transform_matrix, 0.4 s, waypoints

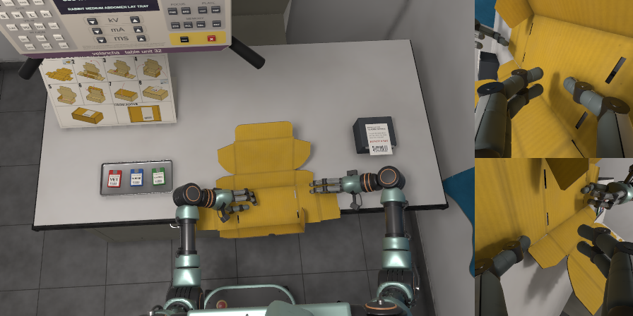R 489 -233 866, 6 82 -56, -5 56 82, 59, tips 0 -38 146, 12 37 147, -12 37 147. L 459 1 832, -1 -82 -57, -33 54 -77, 25, tips 0 21 145, 12 -21 147, -12 -21 146. Base. Camera 128 66 2234, 33 -2 -94, -5 -100 1
right matrix: -0.997 -0.052 0.056 0.489 0.017 0.565 0.825 -0.233 -0.075 0.823 -0.562 0.866; gripper: 0.059; thumb: 0.000 -0.038 0.146; index: 0.012 0.037 0.147; middle: -0.012 0.037 0.147
left matrix: -0.944 -0.330 -0.009 0.459 -0.182 0.541 -0.821 0.001 0.276 -0.773 -0.571 0.832; gripper: 0.025; thumb: 0.000 0.021 0.145; index: 0.012 -0.021 0.147; middle: -0.012 -0.021 0.146
base: 0.000 0.000 0.000

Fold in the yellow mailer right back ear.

right matrix: -0.952 -0.305 0.030 0.553 -0.143 0.530 0.836 -0.218 -0.271 0.792 -0.548 0.855
left matrix: -0.941 -0.337 -0.014 0.457 -0.182 0.542 -0.820 0.001 0.285 -0.770 -0.572 0.825; gripper: 0.043; thumb: 0.000 0.039 0.149; index: 0.012 -0.021 0.146; middle: -0.012 -0.020 0.146
